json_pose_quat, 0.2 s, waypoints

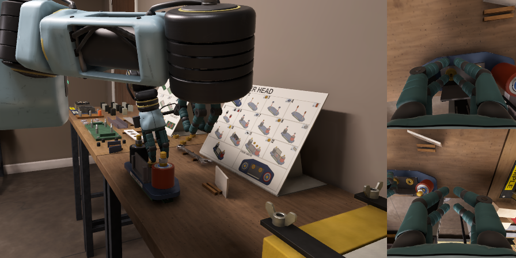R 364 -199 205, 0 0 -100, 5 -100 0, 6, tips 19 -11 131, 19 11 131, -19 11 131, -19 -11 131. L 363 29 77, 19 -3 -98, -14 -99 1, 7, tips 19 12 131, 19 -11 131, -19 -12 131, -19 11 131. Base. Camera 62 -745 334, 46 86 -21, 88 -47 3
{"right": {"position": [0.364, -0.199, 0.205], "rotation": [0.002, -1.000, -0.024, -0.001], "gripper": 0.006, "thumb": [0.019, -0.011, 0.131], "index": [0.019, 0.011, 0.131], "middle": [-0.019, 0.011, 0.131], "ring": [-0.019, -0.011, 0.131]}, "left": {"position": [0.363, 0.029, 0.077], "rotation": [0.010, 0.993, -0.067, 0.096], "gripper": 0.007, "thumb": [0.019, 0.012, 0.131], "index": [0.019, -0.011, 0.131], "middle": [-0.019, -0.012, 0.131], "ring": [-0.019, 0.011, 0.131]}, "base": [0.000, 0.000, 0.000]}

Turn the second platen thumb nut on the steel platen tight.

{"right": {"position": [0.363, -0.199, 0.205], "gripper": 0.007, "thumb": [0.019, -0.012, 0.131], "index": [0.019, 0.012, 0.131], "middle": [-0.019, 0.012, 0.132]}, "left": {"position": [0.361, 0.040, 0.075], "rotation": [-0.016, 0.962, 0.265, 0.069], "ring": [-0.019, 0.012, 0.131]}}
